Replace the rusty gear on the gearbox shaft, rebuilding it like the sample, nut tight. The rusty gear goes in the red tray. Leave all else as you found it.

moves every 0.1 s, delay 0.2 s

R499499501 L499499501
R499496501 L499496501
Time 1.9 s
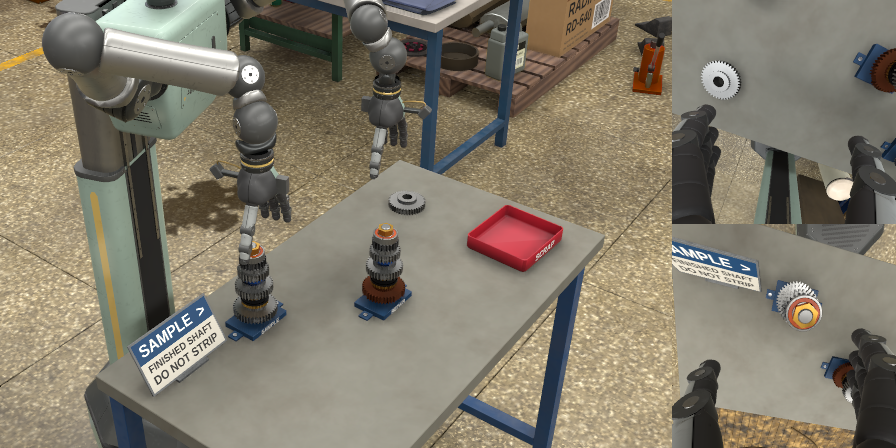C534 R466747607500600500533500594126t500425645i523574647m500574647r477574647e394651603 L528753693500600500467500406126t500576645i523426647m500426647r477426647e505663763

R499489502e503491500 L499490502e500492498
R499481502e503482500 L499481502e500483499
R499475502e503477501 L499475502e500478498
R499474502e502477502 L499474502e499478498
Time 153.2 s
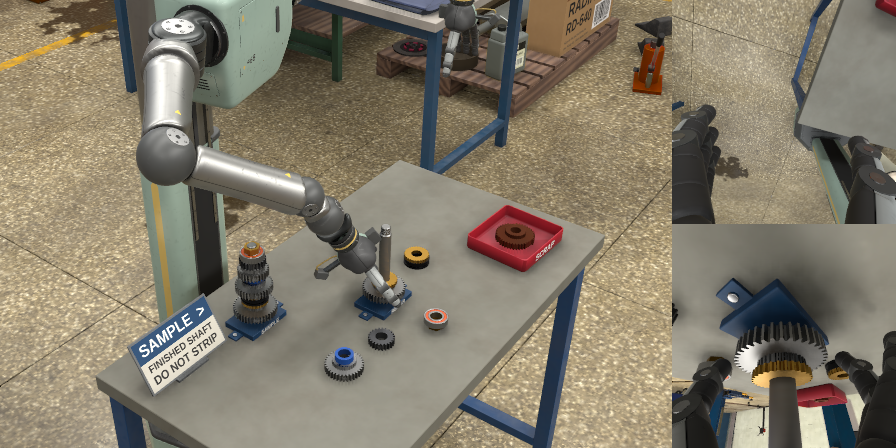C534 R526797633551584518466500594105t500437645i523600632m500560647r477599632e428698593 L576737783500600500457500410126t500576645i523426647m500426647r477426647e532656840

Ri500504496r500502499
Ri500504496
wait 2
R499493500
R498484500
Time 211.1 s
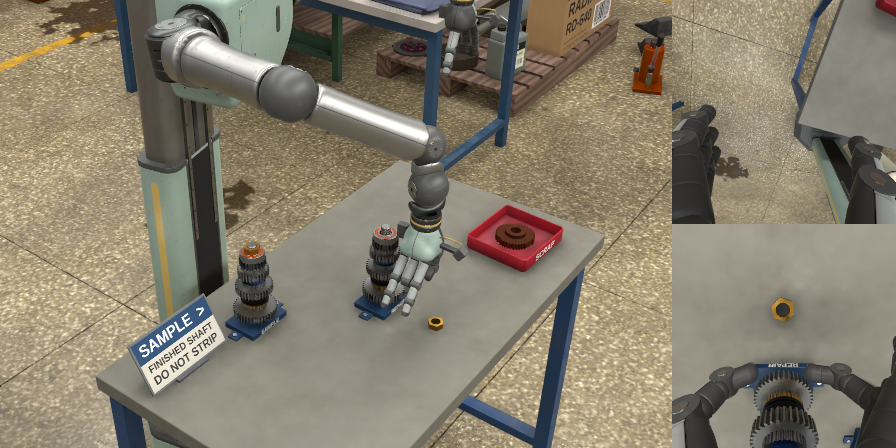C534 R544788619499600498446498416043t500466633i523601630m500527630r477601631e479679615 L576737783500600500457500410126t500576645i523426647m500426647r477426647e532656841

R507514493501496499500r500503497e507520505
R506514493500496499500
R508514493500496499500
R507514493500496500500
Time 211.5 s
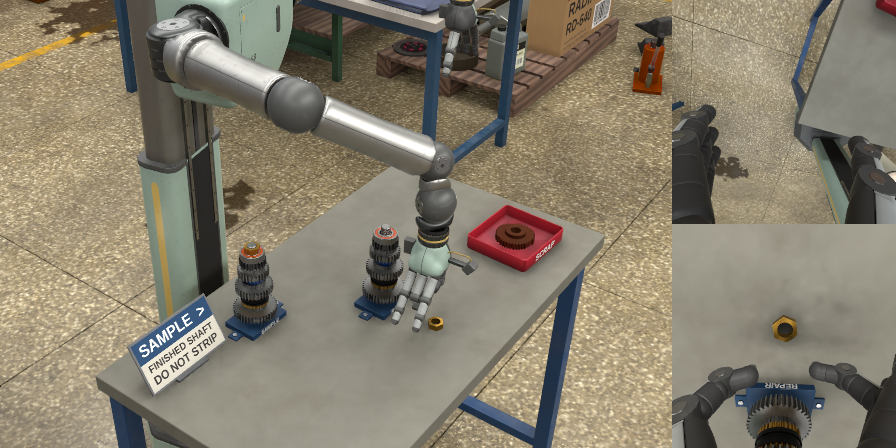C534 R548795616500600500451499413045t500468630i523603629m500530631r477600631e482686617 L576737783500600500457500410126t500576645i523426647m500426647r477426647e532656841

R506512494500496500500
R504509495500497499500
R502504497
hold
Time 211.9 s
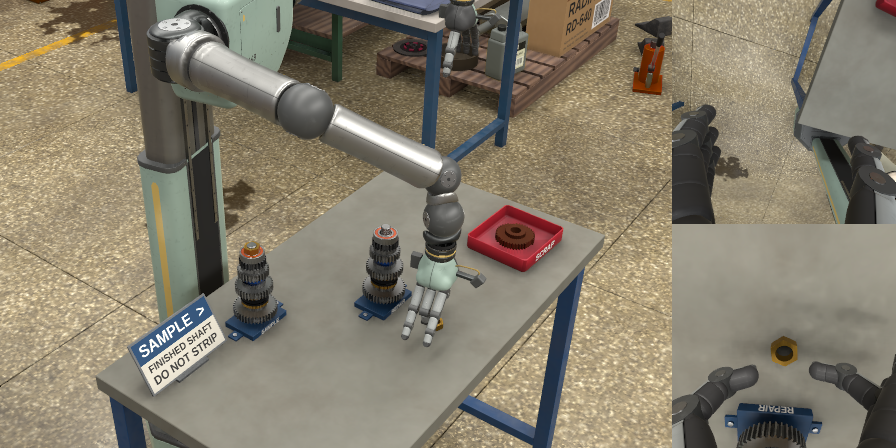C534 R552801613500600500457500410045t500468630i523603629m500530631r477601631e487692622 L576737783500600500457500410126t500576645i523426647m500426647r477426647e532657841

R498499500500500500500
hold
R499501500m500498500r500502498
R499507500t500503500m500494500
R498512500500501500500t500507500m500491500
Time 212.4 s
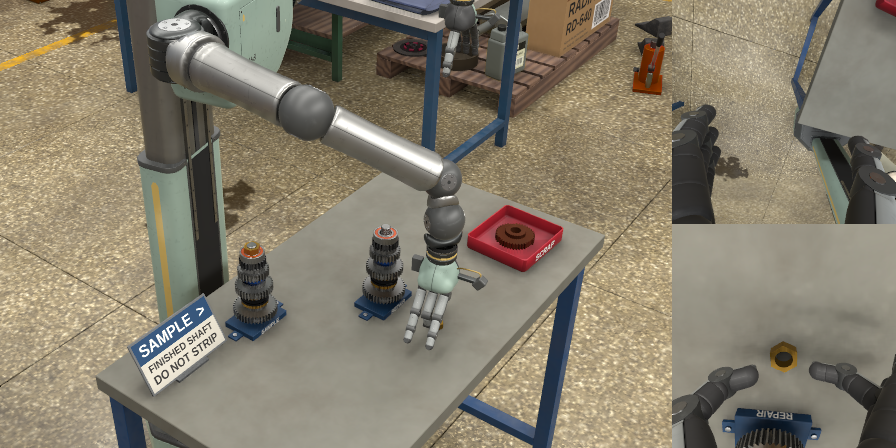C534 R552801613500600500457500410045t500468630i523603629m500530631r477601631e487692622 L576737783500600500457500410126t500576645i523426647m500426647r477426647e532657841

R497515500500502500500t500510500m500489500
R497513500t500512500m500493500
R497509500500501500500t500510499m500495499
Rt500499498i500499501m500496498
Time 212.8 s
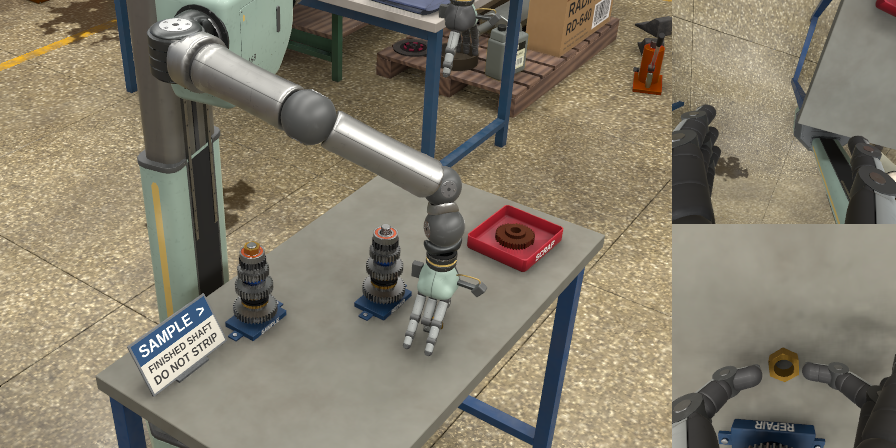C534 R552807613500600500456500410029t500474630i523603629m500521631r477600632e488697624 L576737783500600500457500410126t500576645i523426647m500426647r477426647e532657841

Rt500502496i500495504m500486492r500500499
Rt500508493i500494505m500477486r500497502
Rt500512493i500494505m500477486r500494505
Rt500515493i500494505m500477487r500493506
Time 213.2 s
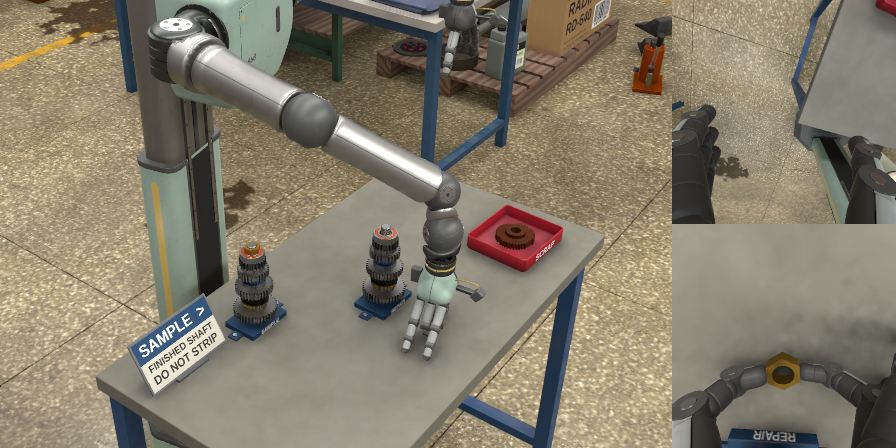C534 R552808612500600500455499411024t500476628i523601631m500517629r477599632e488697624 L576737783500600499457500410126t500576645i523426647m500426647r477426647e532657841

R499500501501501499500i500494505r500493505
Ri500494505r500493505
Rt500515493i500494505r500493505
hold
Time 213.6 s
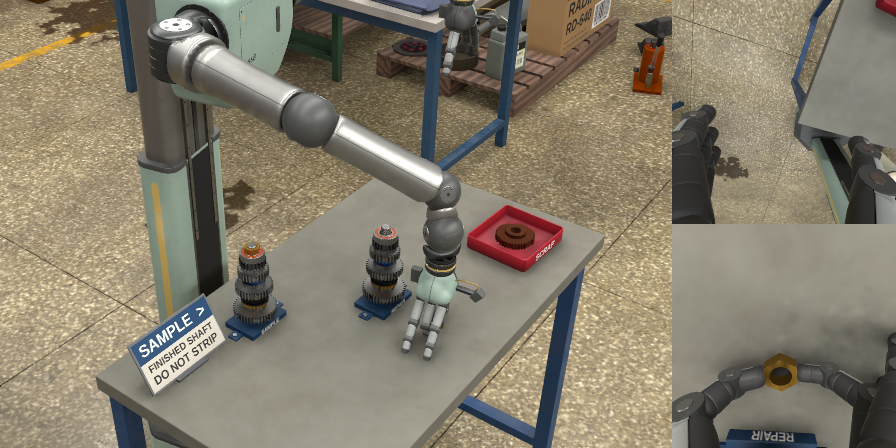C534 R552808612499600499454499411023t500476628i523597634m500517630r477597634e488697624 L576737783500600500457500410126t500576645i523426647m500426647r477426647e532657841

Ri500493505
Ri500492506
hold
R499498502
R499493502t500514494m500478487
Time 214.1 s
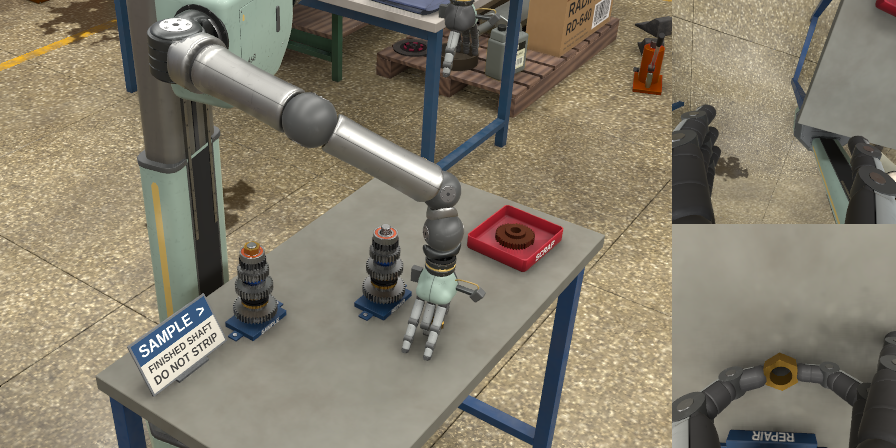C534 R552808612499600498454498411022t500477628i523596635m500517630r477596635e488697624 L576737783500600500457500410126t500576645i523426647m500426647r477426647e532657841

R498481502502499499500r500493505
R497468502501498499500t500513494r500493504
R493456504501495500500
R489449507501491500500r500496502
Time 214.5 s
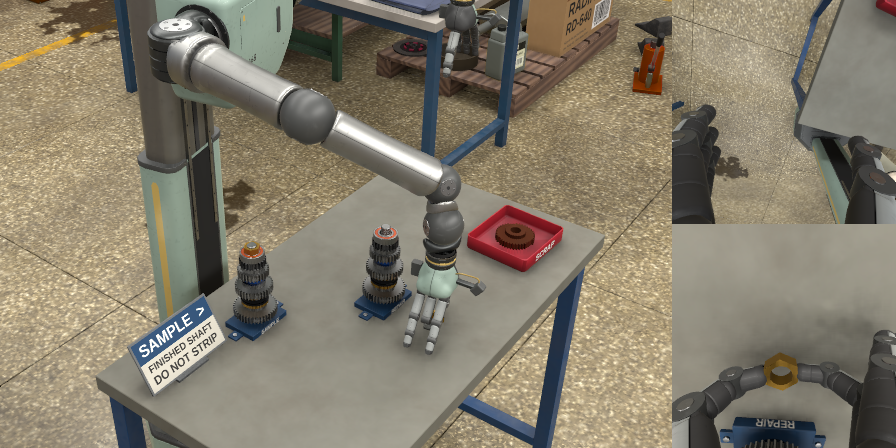C534 R552803613500600499455499411022t500477628i523590640m500517630r477590639e487694622 L576737783500600500457500410126t500576645i523426647m500426647r477426647e532657841

R486446510500488500500m500479487r500495503
R483449511500486500500r500494503
R482452513501483500500t500512494
R481454515501481501500
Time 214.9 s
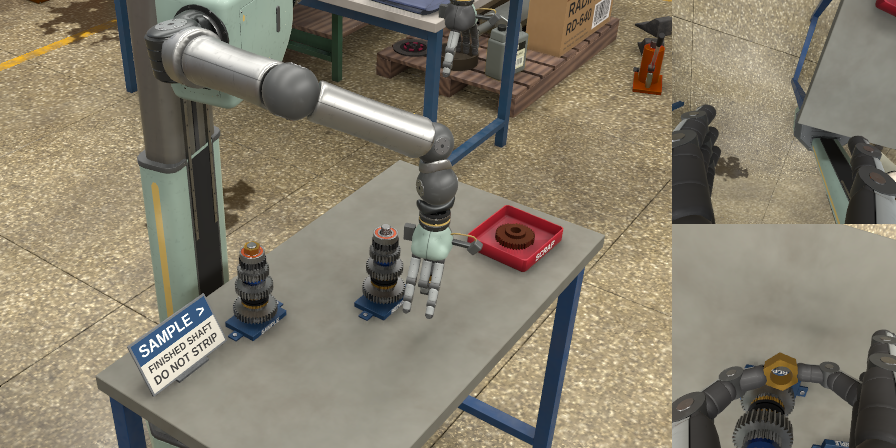C534 R547781616500600499468499405022t500477628i523589640m500517630r477584643e480679616 L576737783500600500457500410126t500576645i523426647m500426647r477426647e532657841

R480458515500481501500r500498501
R480462515500481500500
R480465515501481500500
R479469514501482501500
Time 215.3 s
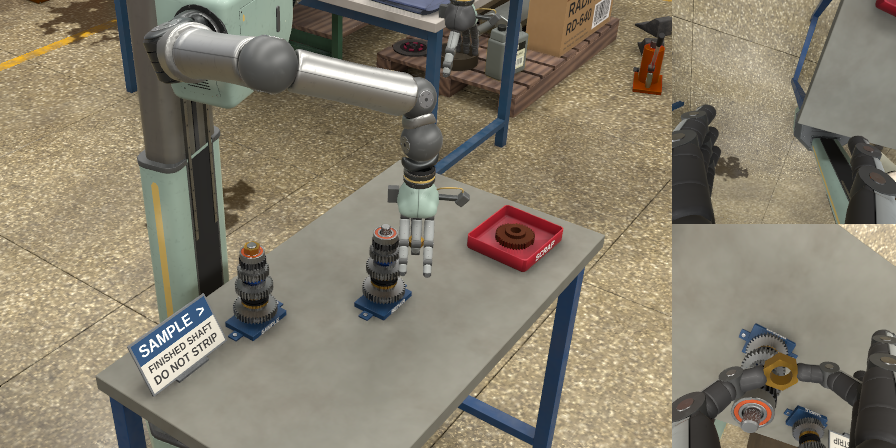C534 R538760623501600500499500400022t500477628i523589640m500517630r477579645e469662611 L576737783500600500457500410126t500576645i523426647m500426647r477426647e532657841

R479476514500482501500
R480484515500482501500
R484501513500484500500
R488517509500488500500
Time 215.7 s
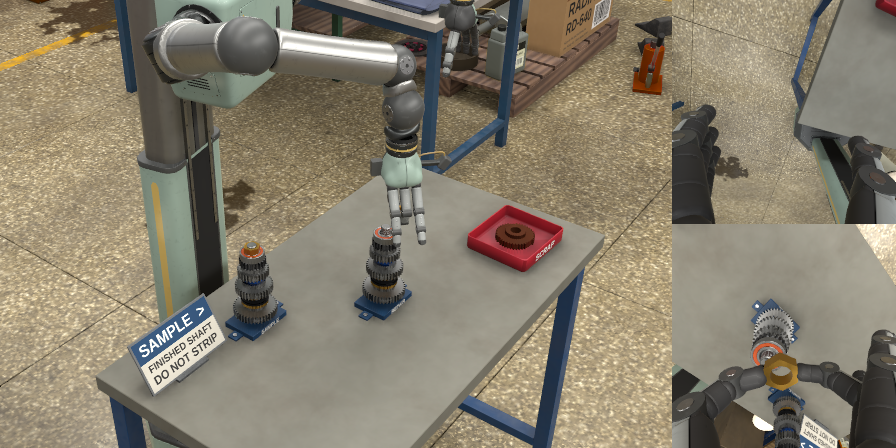C534 R531751629500600500524500403022t500477628i523589640m500517630r477579645e463655610 L576737783500600500457500410126t500576645i523426647m500426647r477426647e532657841

R492522504501494501500
R497517501
R499509500
R498502500500500499500
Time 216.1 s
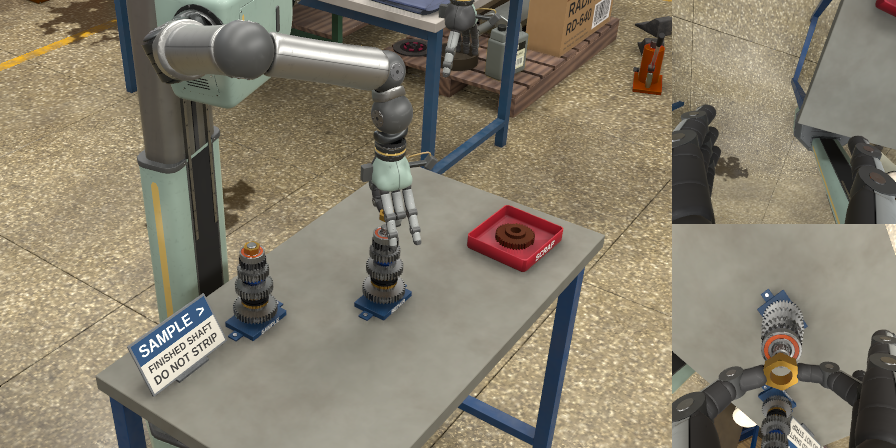C534 R527758632499600500537500407022t500477628i523589640m500517630r477579645e462658609 L576737783500600500457500410126t500576645i523426647m500426647r477426647e532656841

hold
hold
R499502500
R499506500
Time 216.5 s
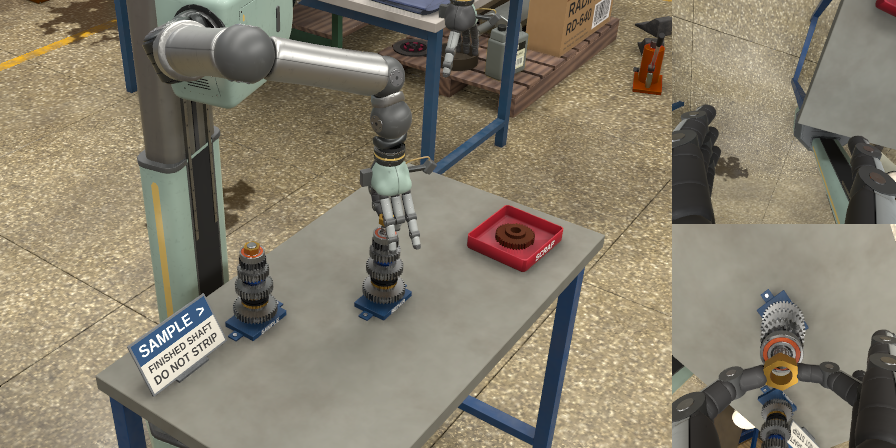C534 R527758632500600500537500407022t500477628i523589640m500517630r477579645e462658608 L576737783500600500457500410126t500576645i523426647m500426647r477426647e532657841

R499508500
R498508500e505501502
R498507500e505501502
R499505500
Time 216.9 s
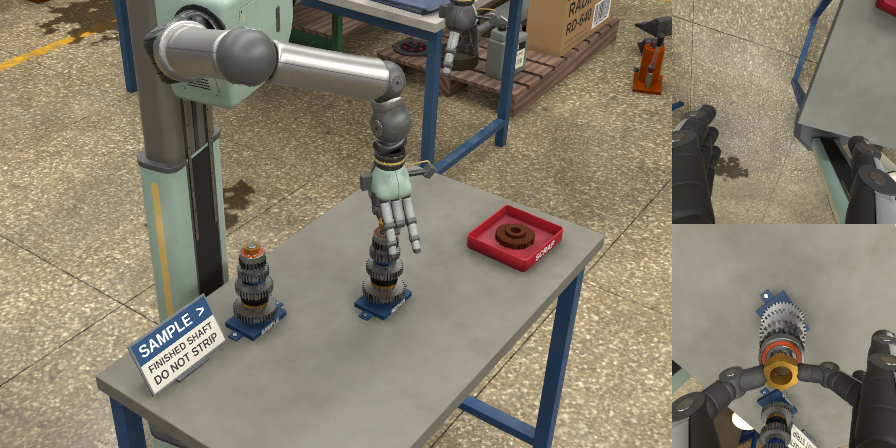C534 R527762632500600500537500407022t500477628i523589640m500517630r477579645e463659608 L576737783500600500457500410126t500576645i523426647m500426647r477426647e532656841

R499503500
hold
Rt500513494m500478486r500499500
hold
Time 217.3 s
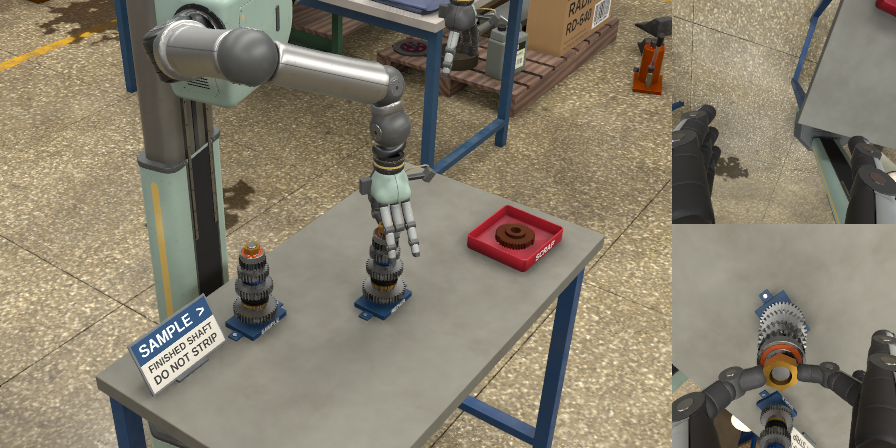C534 R526763632500600500537500407023t500477628i523589640m500517630r477579645e463659608 L576737783500600500457500410126t500576645i523426647m500426647r477426647e532656841

R499501500500504500500
R499501500500522500500
R498501501500542500500
R498501501501553500500
R499501501501555500500
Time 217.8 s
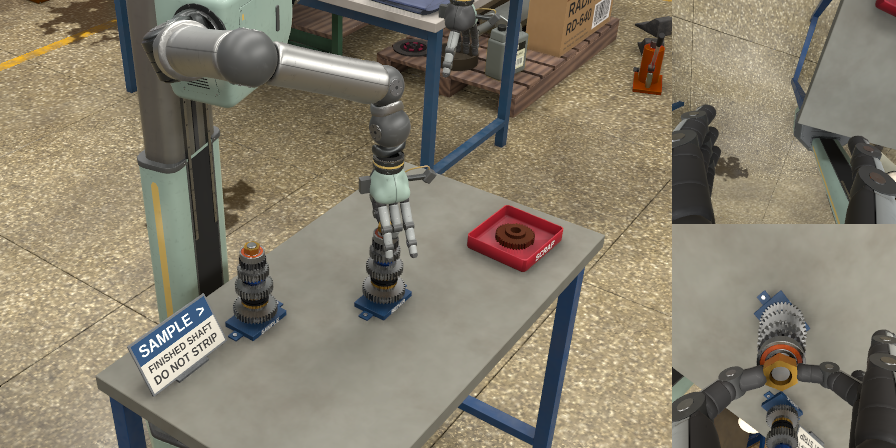C534 R526763632500600499516499401023t500477628i523589640m500517630r477578645e463661607 L576737783500600500457500410126t500576645i523426647m500426647r477426647e532656841

R499501501500554501500
R499501501500555501500e502507499
R500501501500554500500
R500501501500554500500m500477485e501506499
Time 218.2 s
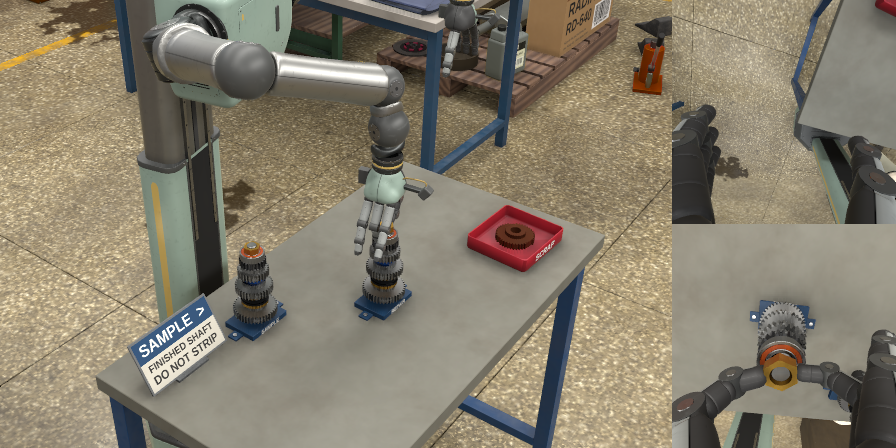C534 R526763632500600500439499420023t500477628i523589640m500517630r477578645e463665606 L576737783500600500457500410126t500576645i523426647m500426647r477426647e532656841

R500501501500554500500e502500501
R501501500500554500500
R501501500500555500500e501504499
R501501500500555499500e501498501
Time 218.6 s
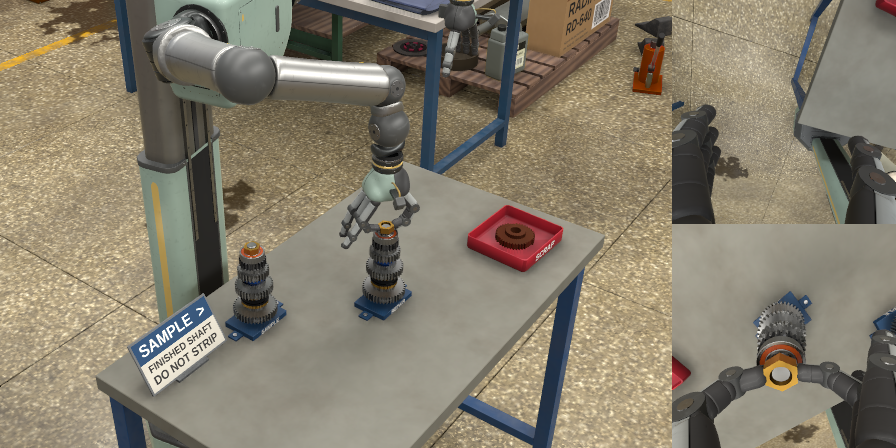C534 R526763633499600500401499488023t500477628i523589640m500517630r477578645e463666606 L576737783500600500457500410126t500576645i523426647m500426647r477426647e532656841

R501501500500556500500t500514494m500476484
R501501499500556500500e502504500
R501501499500554500500e503499502
R501501499500555500500e503498502
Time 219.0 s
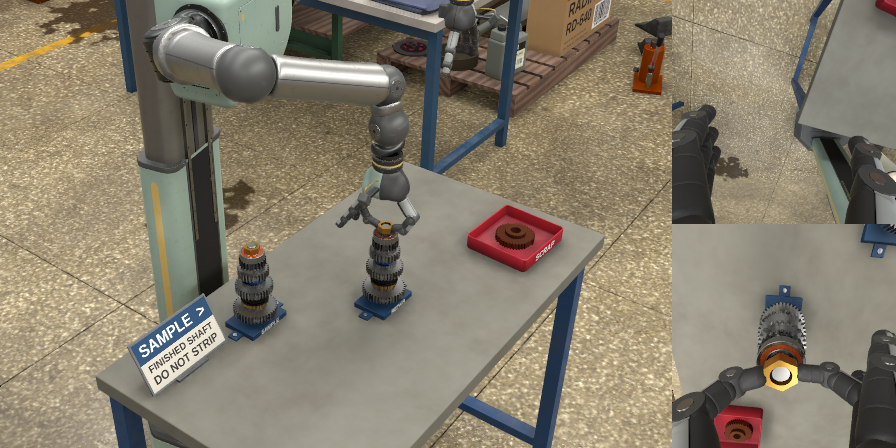C534 R526763633500600500417500556023t500477628i523589640m500517630r477578645e463666606 L576737783500600499457500410126t500576645i523426647m500426647r477426647e532656841

R501501499500555500500
R501501498500555500500e501502500
R500501498500554500500e502498502
R500501498499554500500
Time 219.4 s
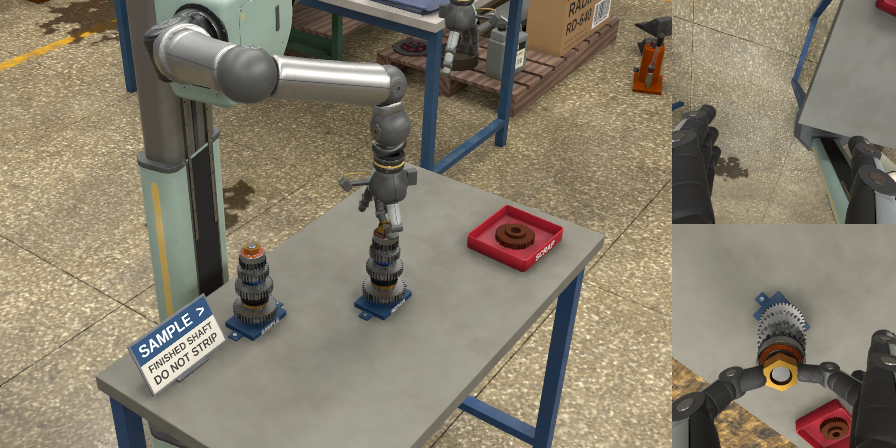C534 R526763634500600500484500599022t500477628i523589640m500517630r477578645e463667606 L576737783500600499457500410126t500576645i523426647m500426647r477426647e532656841

R500501498499554500500e503502501
R499501498500554500500e502498502
R499501498500554500500
R499501498500555500500e502504500
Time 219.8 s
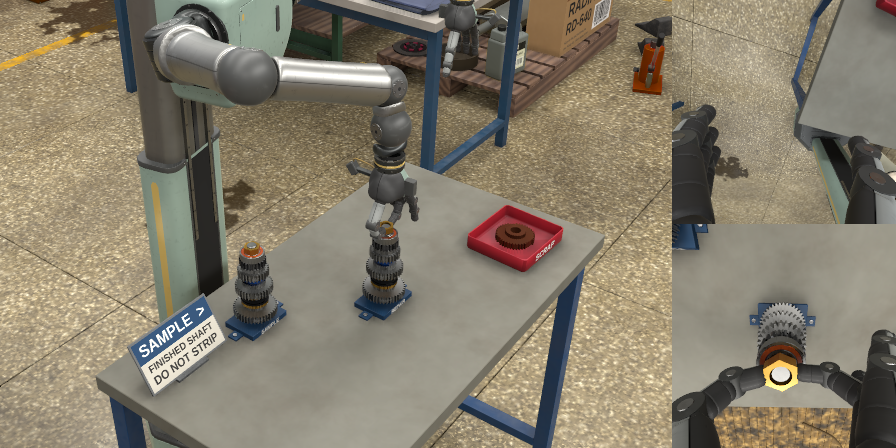C534 R527763633500600500568500574022t500477628i523589640m500517630r477578645e463666606 L576737783500600500457500410126t500576645i523426647m500426647r477426647e532656841

R498501498500554501500e503498502
R498501498500551501500
R498501499500533500500
hold
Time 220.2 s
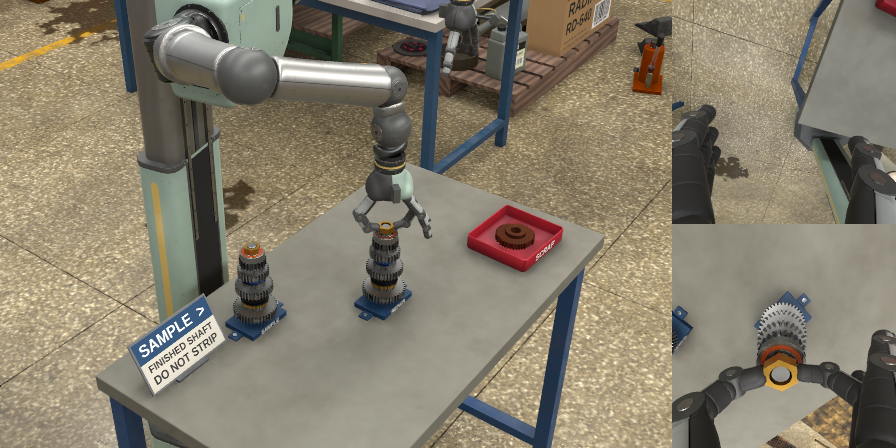C534 R527763633500600500600500502022t500477628i523589640m500517630r477578645e463667606 L576737783500600500457500410126t500576645i523426647m500426647r477426647e532656841

hold
hold
R498499500t500510496m500481489
R498498500t500504499m500493497
R498498500500499500500t500499500m500499500
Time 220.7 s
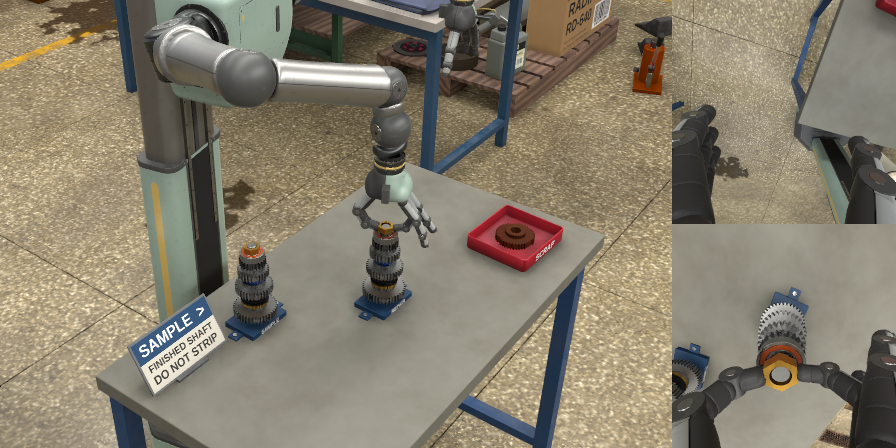C534 R527763633500600500599500483023t500477628i523589640m500517630r477578645e463668605 L576737783500600500457500410126t500576645i523426647m500426647r477426647e532656841

Rm500501500
R498498500500499500500t500499500
R498499500500496500500t500499499m500500499
R499499500500478500500t500497499m500502499e504494504
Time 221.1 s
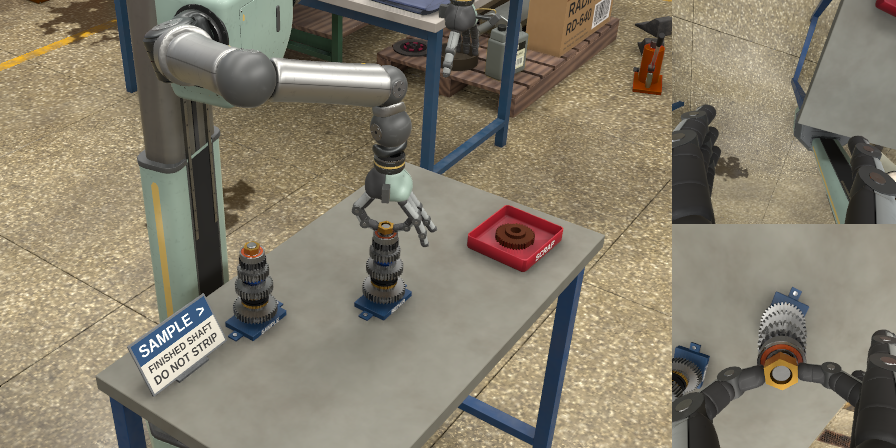C534 R527763633500600500599500484026t500475629i523589640m500519631r477578645e462667605 L576737783500600500457500410126t500576645i523426647m500426647r477426647e532656841

R499499501500459500500t500493500i500504497m500508499r500508496
R499499501500449500500i500509493m500511500r500516491
R498499501500447500500m500508500r500517490e503491504
R498499500500446500500t500499500i500507495m500503500r500516490
